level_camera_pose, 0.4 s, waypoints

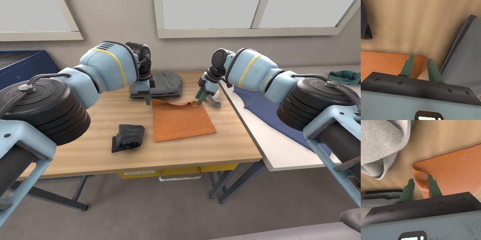R 94 366 505, -36 93 4, 8 7 -99, 35. L -154 349 479, -1 100 9, -8 -9 99, 35. Base. Head -6 46. Camera 1212, 0 72 70, 100 0 0
R524591376464593504508507401035 L462587370499600509492491599035 B500500500 E500500

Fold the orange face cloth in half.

R529582376464593504509508401038 L457579369498600509492491599036 E500499
